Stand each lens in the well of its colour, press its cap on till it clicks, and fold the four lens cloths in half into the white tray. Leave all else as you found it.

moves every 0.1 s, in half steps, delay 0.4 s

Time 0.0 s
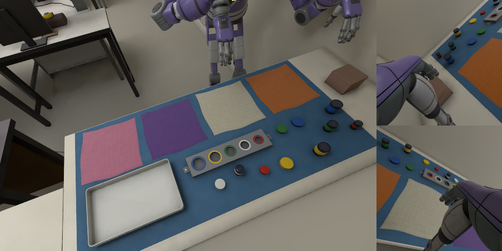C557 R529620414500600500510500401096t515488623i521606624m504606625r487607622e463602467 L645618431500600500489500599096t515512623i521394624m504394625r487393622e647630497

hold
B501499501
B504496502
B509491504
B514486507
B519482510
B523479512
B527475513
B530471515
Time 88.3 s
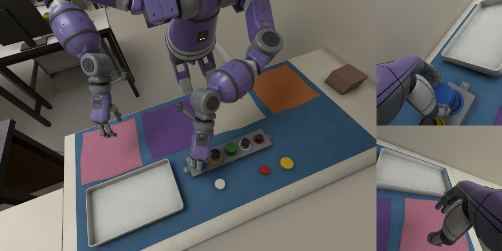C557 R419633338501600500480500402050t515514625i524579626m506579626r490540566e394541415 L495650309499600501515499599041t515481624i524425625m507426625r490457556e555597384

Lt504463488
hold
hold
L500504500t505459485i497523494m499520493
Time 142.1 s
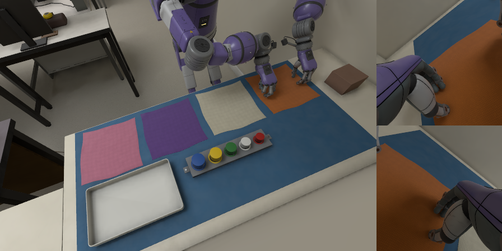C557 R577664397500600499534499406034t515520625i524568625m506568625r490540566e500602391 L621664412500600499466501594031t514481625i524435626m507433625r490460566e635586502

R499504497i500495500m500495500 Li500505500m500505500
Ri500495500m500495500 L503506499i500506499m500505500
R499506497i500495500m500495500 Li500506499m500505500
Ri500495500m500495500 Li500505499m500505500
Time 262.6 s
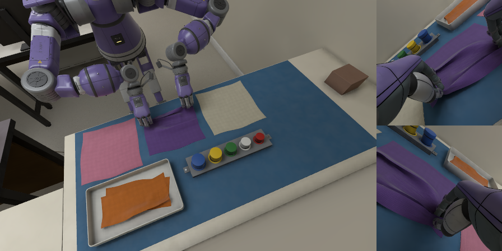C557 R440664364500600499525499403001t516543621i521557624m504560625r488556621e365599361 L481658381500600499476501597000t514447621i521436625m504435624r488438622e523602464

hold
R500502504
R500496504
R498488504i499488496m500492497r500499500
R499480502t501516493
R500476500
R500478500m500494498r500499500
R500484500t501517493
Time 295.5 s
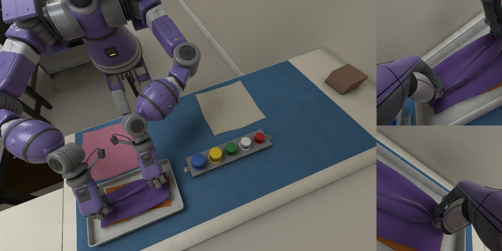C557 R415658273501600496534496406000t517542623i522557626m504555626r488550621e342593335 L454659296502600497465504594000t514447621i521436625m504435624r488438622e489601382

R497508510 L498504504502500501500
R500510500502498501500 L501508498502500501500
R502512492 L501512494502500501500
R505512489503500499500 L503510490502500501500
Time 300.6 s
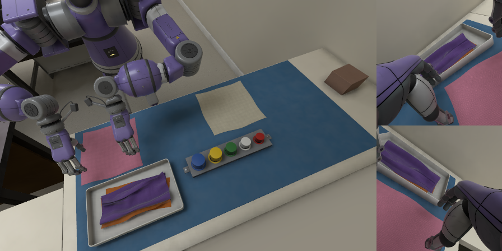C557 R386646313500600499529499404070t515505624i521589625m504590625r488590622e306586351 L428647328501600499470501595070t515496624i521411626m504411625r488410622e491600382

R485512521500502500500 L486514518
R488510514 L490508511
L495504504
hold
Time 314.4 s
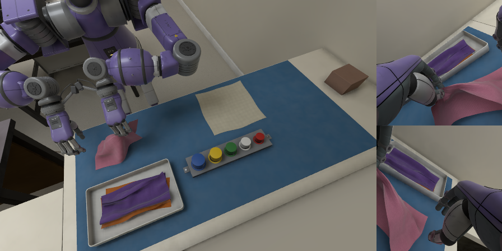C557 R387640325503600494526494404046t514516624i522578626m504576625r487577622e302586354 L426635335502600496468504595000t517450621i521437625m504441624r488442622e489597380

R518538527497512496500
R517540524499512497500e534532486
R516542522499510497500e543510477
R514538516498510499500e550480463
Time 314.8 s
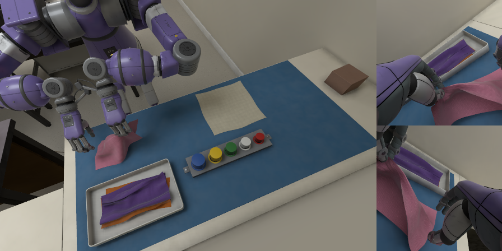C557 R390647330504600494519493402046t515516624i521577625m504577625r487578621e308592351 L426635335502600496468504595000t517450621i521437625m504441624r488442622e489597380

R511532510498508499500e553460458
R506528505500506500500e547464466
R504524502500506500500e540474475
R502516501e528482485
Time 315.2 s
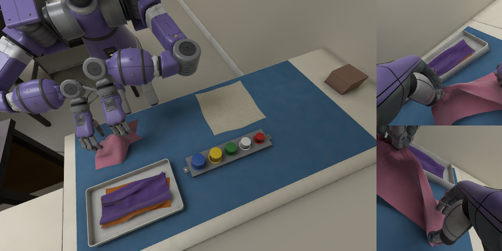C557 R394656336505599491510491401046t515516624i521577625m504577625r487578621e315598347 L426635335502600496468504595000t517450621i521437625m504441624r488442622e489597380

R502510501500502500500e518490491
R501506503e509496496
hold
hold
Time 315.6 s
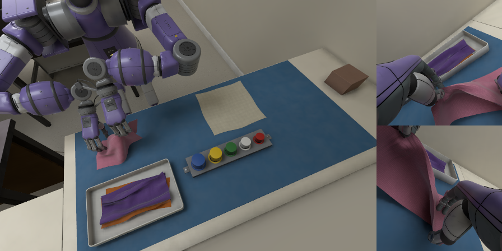C557 R395661337505599490505490401046t515516624i521577625m504577625r487578621e325591340 L426635335502600496468505595000t517450621i521437625m504441624r488442622e489597380

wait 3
Rt500503500i500498500m500497500r500497500
Rt500505500i500496500m500495500r500495500
R500502500t500505500m500495500
Rt500504500i500496500m500495500r500495500
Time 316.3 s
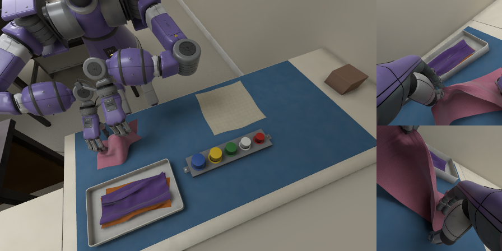C557 R396662337505599490505490401046t515516624i521577625m504577625r487578621e327590339 L426635335502600496468504595000t517450621i521437625m504441624r488442622e489597380

Rt500504500i500496500m500495500r500495500
Ri500496500m500495500r500495500
Rt500504500i500496500m500495500r500495500
Rt500504500i500496500m500495500r500495500
Rt500504500i500496500m500495500r500495500
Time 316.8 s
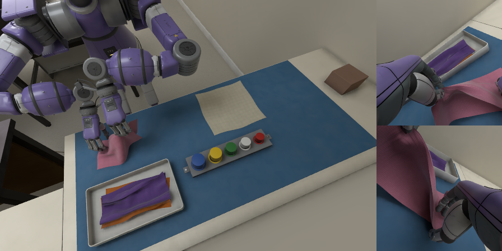C557 R396663337505599490505490401036t515521624i521573625m504572625r487573621e327590339 L426635335502600496468504595000t517450621i521437625m504441624r488442622e489597380

Rt500504500i500496500m500495500r500495500
Rt500504500i500496500m500495500r500495500
Rt500504500i500496500m500495500r500495500
Rt500504500i500496500m500495500r500495500
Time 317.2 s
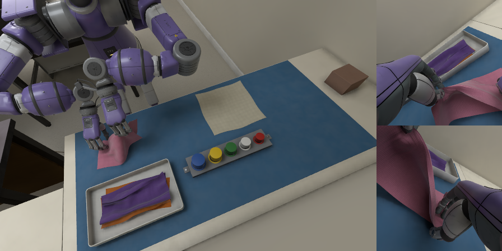C557 R396663337505599490505490401028t515525624i521569625m504566625r487567621e327590339 L426635335502600496468504595000t517450621i521437625m504441624r488442622e489597380

Rt500505500i500496500m500495500r500495500
Rt500505500i500496500m500495500r500495500 Li499514495
Rt500505500i500496500m500495500r500495500
Rt500505500i500496500m500494500r500495500
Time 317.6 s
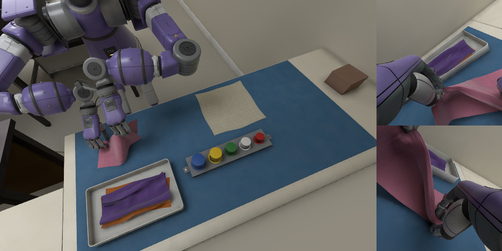C557 R396663337505599490505490401016t515530624i521563625m504559625r487560622e327590339 L426635335502600496468504595000t517450621i521437625m504441624r488442622e489597380

Rt500505500i500496500m500494500r500495500
Rt500506499i500495500m500494499r500495500
Rt500507499i500495500r500496500
Rt500506500i500494500m501497499
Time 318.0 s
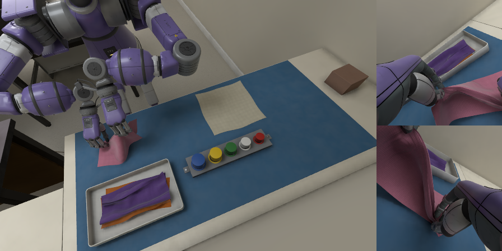C557 R396663337505599490505490401006t515535625i521559625m504553626r487554622e327590339 L426635335502600496468504595000t517450621i521437625m504441624r488442622e489597380

Rt500504499i500493499
Rt500506498i500493498
Rt501516495i499491497m500493497
Rt502526490i498487494m500490495
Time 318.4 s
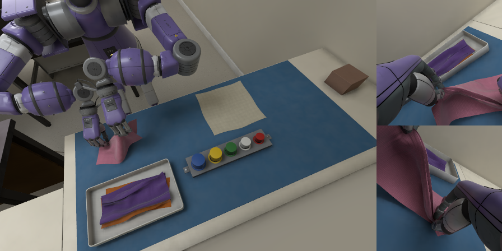C557 R396663337505599490505490401001t515536625i521555626m503550627r487548622e327590339 L426635335502600496468504595000t517450621i521437625m504441624r488442622e489597380

Rt503533486i498484492m501488494
hold
hold
R500504500
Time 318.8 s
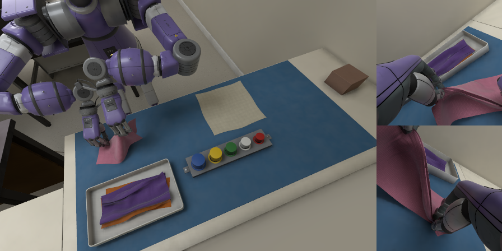C557 R396663337505599490505490401000t515536626i522552626m504550627r487547622e327590339 L426635335502600496468504595000t517450621i521437625m504441624r488442622e489597380

Ri501483493
Re506496496
hold
hold
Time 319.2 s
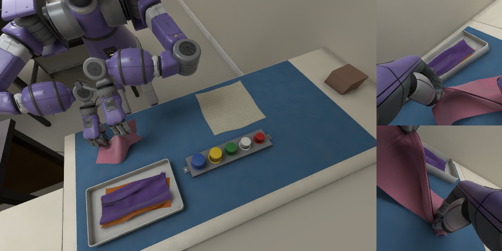C557 R396662337505599490505490401000t514538625i518553626m504551628r487547622e327590339 L426635335502600496468504595000t517450621i521437625m504441624r488442622e489597380

hold
hold
hold
hold
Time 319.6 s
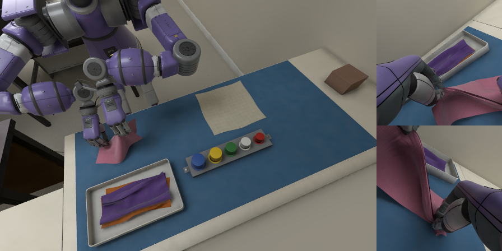C557 R396662337505599490505490401000t515538625i519552626m504551627r487547622e328589338 L426635335502600496468504595000t517450621i521437625m504441624r488442622e489597380

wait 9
R499502502t503527489i500486494m501491494r500502500
R499500502t501511495i501498498m500502497r500509501
R500498500t500493499i502512500m500517501r500519500
R500498500t500485499i501519500m501515499r500519500
Rt500482500i501516499m501515499
Rt500489500i500508499m500506498r500506500
R502502501t500497500i500501500
R502506501
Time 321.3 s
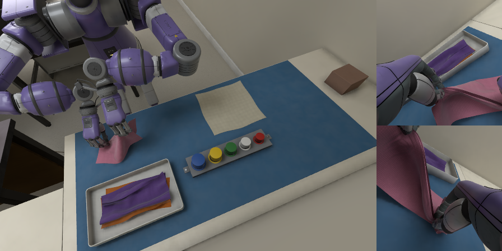C557 R396662337505599490505490401001t515540624i520555625m503556626r487556622e328589338 L426635335502600496468504595000t517450621i521437625m504441624r488442622e489597380

R503508504i500499500
R503506504i500499500
hold
R500502500
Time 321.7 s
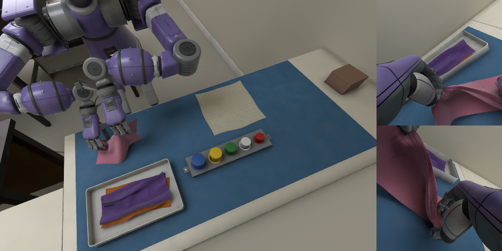C557 R396662337505599490505490401032t515523624i521570625m504570625r487569622e328589338 L426635335502600496468504595000t517450621i521437625m504441624r488442622e489597380

hold
hold
hold
hold
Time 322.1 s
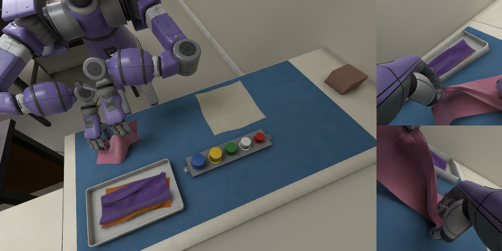C557 R396663338505599490505490401031t515524624i521569625m504570625r487569622e329590338 L426635335502600496468504595000t517450621i521437625m504441624r488442622e489597380

R503502499503500499500
R507504499504500500500
R507506499
R507506499
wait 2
Rt504500501
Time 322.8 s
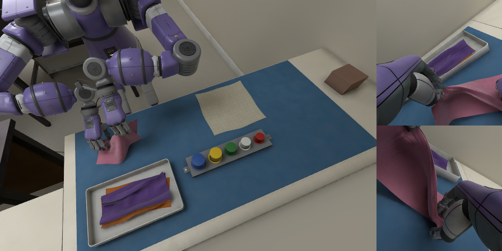C557 R396664338505600492504492400030t515524624i521569625m504570625r487569622e329590338 L426635335502600496468504595000t517450621i521437625m504441624r488442622e489597380

R500504500
Rt505500501
R502504501m501500501
Rt505500500
hold
Rt505500500
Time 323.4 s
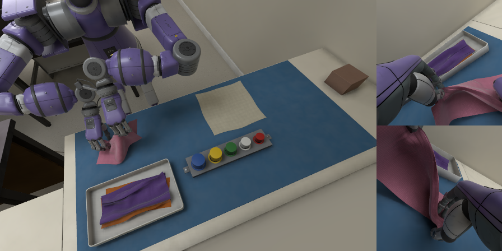C557 R397664337505600493505492400030t513524624i521569625m504569625r487569622e330590338 L426635335502600496468504595000t517450621i521437625m504441624r488442622e489597380

Rm500500499
Rt501504500i500496500m500495500r500495500
Rt499505500i500495500r500494500
Ri500495500r500494500
Rt499506500i500495500m500494500r500494500
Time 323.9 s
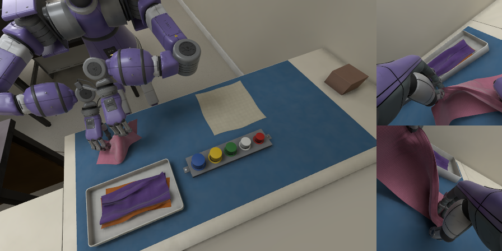C557 R397664337505600492505492400030t516525624i521569625m504569626r487569622e330590338 L426635335502600496468504595000t517450621i521437625m504441624r488442622e489597380

Rt500504500i500495500m500494500r500494500
Rt500505500i500495500m500494500r500494500
R499506502t500505500i500494500m500499499r501494500
Rt500505500i500494500r501494500
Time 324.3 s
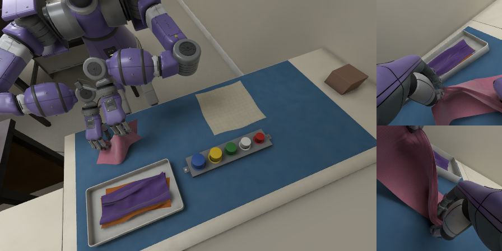C557 R397664337505600492505492400022t515528625i521564625m504566626r487563622e330590338 L426635335502600496468504595000t517450621i521437625m504441624r488442622e489597380

Rt500505500i500494500r500494499
Rt500506499i500493499r500494499
R499506502t500506499i500493499r500494500
Rt500506499i500493498r500496500
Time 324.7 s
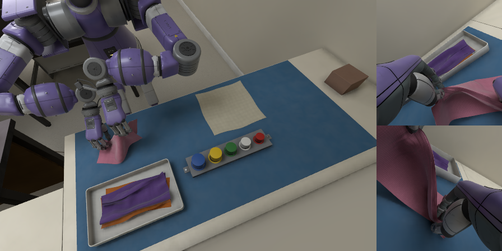C557 R397664337505600492505491400012t515534625i521558626m504563625r487556622e330590338 L426635335502600496468504595000t517450621i521437625m504441624r488442622e489597380

Ri500498499
Rt500504499i499496499r500503499
Rt501513495i499490496m500497499
Rt502522491i498484494m500494498
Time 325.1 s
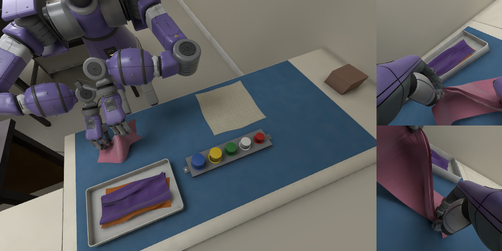C557 R397664337505600492505491400006t515537625i521554626m504563625r487549622e330590338 L426635335502600496468504595000t517450621i521437625m504441624r488442622e489597380

Rt503526488i498482492m500493497
R499508502
Rm500497499
R500506500i494484493
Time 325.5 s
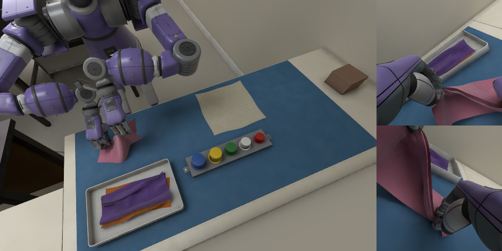C557 R397664337505600492505491400004t515539624i521553626m504561625r487551621e330590338 L426635335502600496468504595000t517450621i521437625m504441624r488442622e489597380

hold
hold
R501504503i492486494
hold
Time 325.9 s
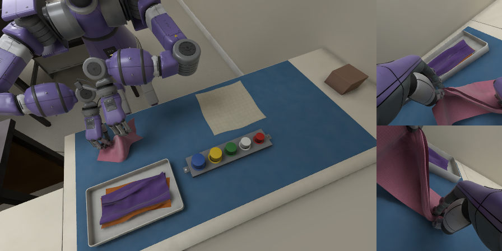C557 R397664337505599492504491400000t516541623i527551626m504557623r487551621e330590338 L425635335502600496468504595000t517450621i521437625m504441624r488442622e489597380

R499506502r500499500
Ri497482492
hold
hold
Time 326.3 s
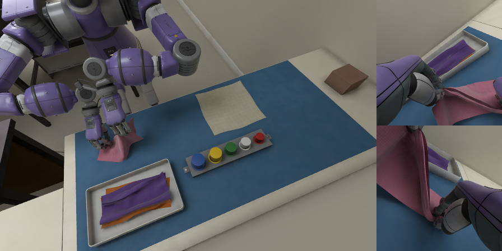C557 R397664337506600492504492400000t513542623i524552626m504558623r487551621e330590338 L426635335502600496468504595000t517450621i521437625m504441624r488442622e489597380

Rt505522490i496483493
R502506501i495484493
R500506500502500501500i497483492m500497499
Ri502482492
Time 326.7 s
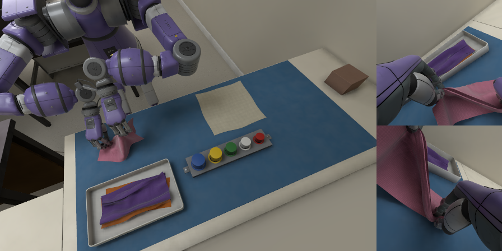C557 R397664337506600492504491400000t513542623i524552626m504558623r487551621e330590338 L425635335502600496468504595000t517450621i521437625m504441624r488442622e489597380

hold
hold
hold
hold
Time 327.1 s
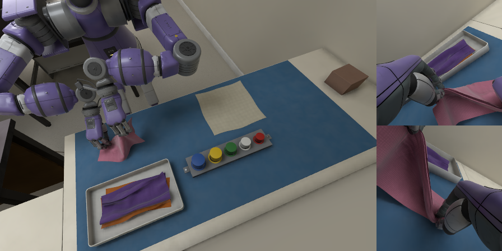C557 R398664337506600492505492400000t509542623i518553626m504558623r487551621e330590338 L426635335502600496468504595000t517450621i521437625m504441624r488442622e489597380

hold
hold
hold
hold
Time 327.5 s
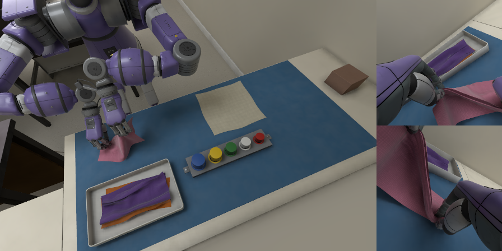C557 R398664337506600492505492400000t510543623i519553626m504558624r487550621e330590338 L426635335502600496468504595000t517450621i521437625m504441624r488442622e489597380

hold
hold
hold
hold
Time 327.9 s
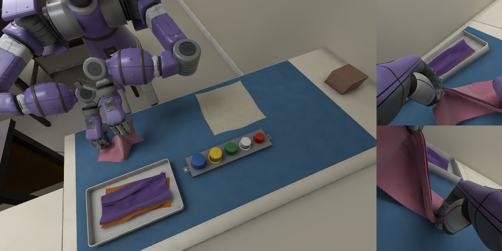C557 R398664337506600492505492400000t510543623i519553626m504558624r487550621e330590338 L426635335502600496468504595000t517450621i521437625m504441624r488442622e489597380

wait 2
R496506500
R494504499
R490500497502498501500
R489496495502496501500
R487490491
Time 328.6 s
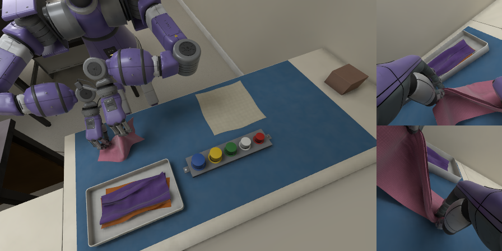C557 R398664337506600492505492400000t510543623i519553626m504558624r487550621e330590338 L426635335502600496468504595000t517450621i521437625m504441624r488442622e489597380

R486486488500496500500
R484482487500494500500
R483478485500494500500
R484476483502494501500
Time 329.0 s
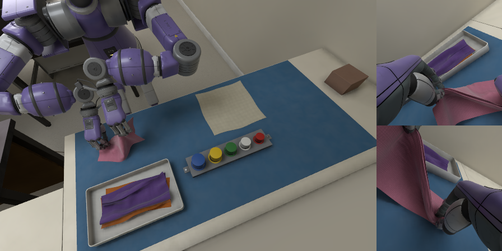C557 R396663337506600493506492400000t510543623i519553626m504559624r487551621e328589338 L426635335502600496468504595000t517450621i521437625m504441624r488442622e489597380

R484476483503492499500
R486476484501492498500
R486474484500494500500
R489472483500494500500
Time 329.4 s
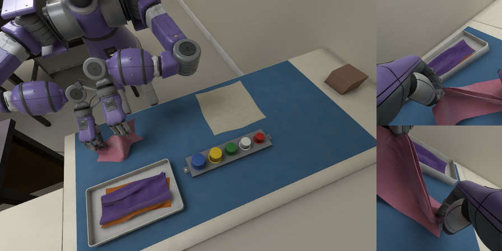C557 R394660334506600493509492401000t510543623i519553626m504559624r487551621e322585340 L426635335502600496468504595000t517450621i521437625m504441624r488442622e489597380

R489472483500494500500
R490472484500494500500
R490472484500494500500
R493470483500492500500
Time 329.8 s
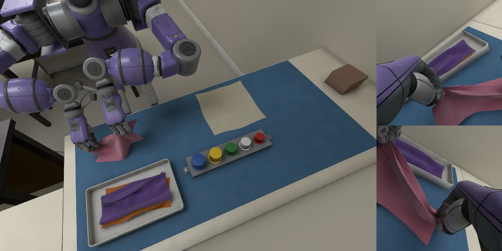C557 R390655331506600494515493401000t510543623i519553626m504559624r487551621e314580344 L426635335502600496468504595000t517450621i521437625m504441624r488442622e489597380

R495470484500492500500
R495470484500494500500
R495470484500494500500e486482513
R498472486501494498500e487480512
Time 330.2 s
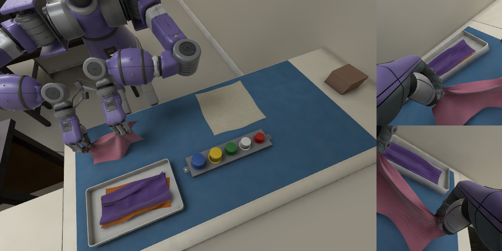C557 R388649327507600494519493402000t510543623i519553626m504559624r487551621e309576348 L426635335502600496468504595000t517450621i521437625m504441624r488442622e489597380

R500472487501494498500
R499474488500494500500
R501478489500494500500
R502484492
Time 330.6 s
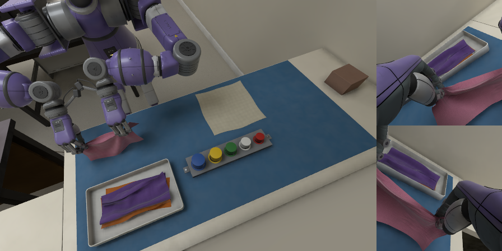C557 R387642324507600495524493403000t510543623i519553626m504559624r487551621e305573351 L426635335502600496468504595000t517450621i521437625m504441624r488442622e489597380

R501488494500498500500
R502490496500498500500
R501494498500498500500
R500498500
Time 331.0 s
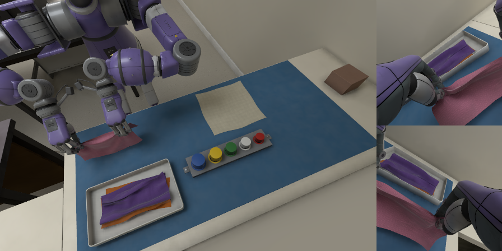C557 R387637322508600496528494404000t510543623i519553626m504559624r487551621e303570353 L426635335502600496468504595000t517450621i521437625m504441624r488442622e489597380

hold
hold
hold
hold
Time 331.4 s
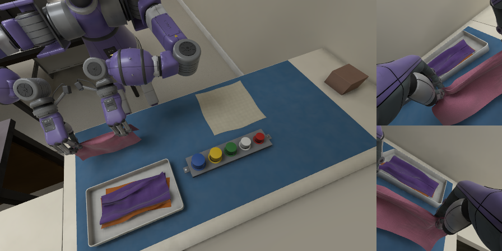C557 R387635321508600496529494405000t510543623i519553626m504559624r487551621e303570353 L426635335502600496468504595000t517450621i521437625m504441624r488442622e489597380

hold
hold
hold
hold
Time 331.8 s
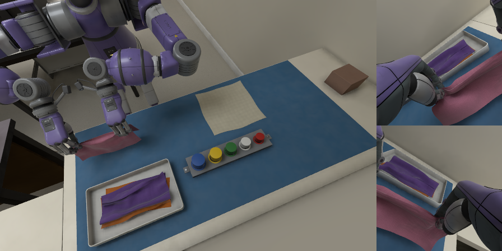C557 R387635321508600496530494405000t510543623i519553626m504559624r487551621e302570354 L426635335502600496468504595000t517450621i521437625m504441624r488442622e489597380

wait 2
R504498497 L502500496
R505498494 L505500494
R510500489 L512500490
R512500486 L515500488
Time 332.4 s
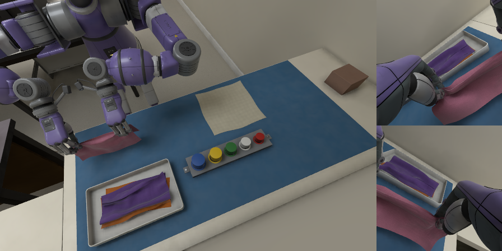C557 R387635321508600496530494405000t510543623i519553626m504559624r487551621e302570354 L426635335502600496468504595000t517450621i521437625m504441624r488442622e489597380

R515500483502500501500 L517498484
R517498480 L519498480
R520498474 L523500476
R523498472500498500500 L525500472
